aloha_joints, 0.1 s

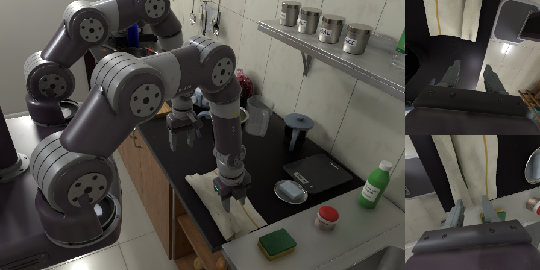R joints -14 44 32 90 2 1 102, 473 -86 96, 22 6 -97, 98 -1 22, 42. L joints 2 42 21 102 2 14 86, 428 200 129, 0 -1 -100, -100 1 0, 55. Torso joints 884. Base. Camera 56 -612 789, 40 72 -57, 89 -45 6
[0.035, 0.732, 0.371, 1.780, 0.032, 0.253, 1.494, 0.59, -0.243, 0.763, 0.559, 1.569, 0.033, 0.019, 1.784, 0.44, 0.884, 0.000, 0.000, 0.000]

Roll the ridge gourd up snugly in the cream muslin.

[0.130, 0.725, 0.347, 1.758, -0.004, 0.314, 1.435, 0.75, -0.279, 0.716, 0.636, 1.605, -0.011, -0.178, 1.866, 0.56, 0.884, 0.000, 0.000, 0.000]
